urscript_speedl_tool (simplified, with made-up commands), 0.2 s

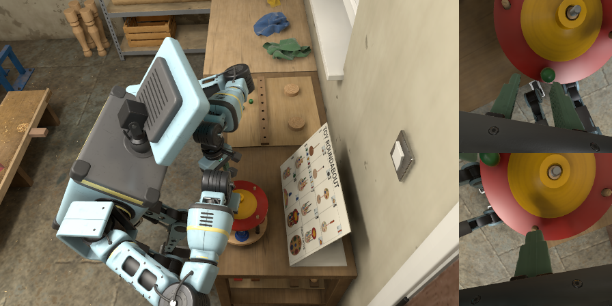R -82 987 539, 1 99 10, 97 1 -23, 0. L -86 984 673, 13 98 -11, -66 0 -75, 40. Base. Camera 1190, -5 78 62, 100 6 0

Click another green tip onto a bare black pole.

right: speedl(in_tool([-0.002, 0.000, -0.001, 0.00, 0.00, 0.00]), a=5)
right: rq_move(255)
left: speedl(in_tool([-0.116, -0.170, -0.009, -0.08, -0.01, 0.42]), a=5)
left: rq_move(163)
set_base([0.000, 0.000, 0.00])
